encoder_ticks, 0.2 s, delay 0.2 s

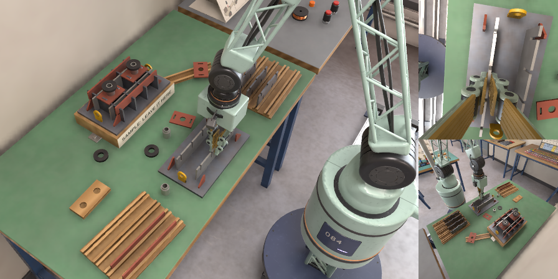R joints 73 18 141 -3 18 -70, 164 -453 890, 0 -5 -100, -1 -100 5, 4. Torso joints 21. Base. Camera 878 -60 2001, -52 -31 -80, -54 84 3
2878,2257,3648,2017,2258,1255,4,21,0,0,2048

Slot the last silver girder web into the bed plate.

2884,2272,3630,2042,2285,1224,0,21,0,0,2048
